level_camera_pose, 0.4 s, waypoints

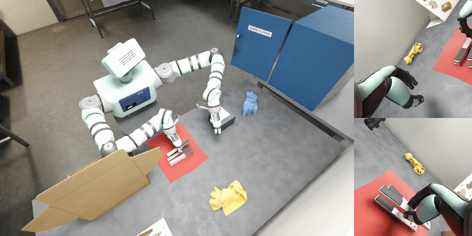R -56 859 451, 0 100 0, 47 0 -89, 12, tips 12 25 104, 17 48 105, 3 50 105. L 142 814 524, 0 100 -1, -29 1 96, 24, tips 12 -21 104, 18 -57 105, 4 -57 105. Base. Camera 925, -6 79 61, 100 7 0
R486715363500600500547500411012t500500500i500500500m500500500 L535703381500600499471501596024t500500500i500500500m500500500 B500500500

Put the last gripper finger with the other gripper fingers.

R486716363500600500547500412001t501521492i500487494m500493497 L536703381500600499471500596024t500501500
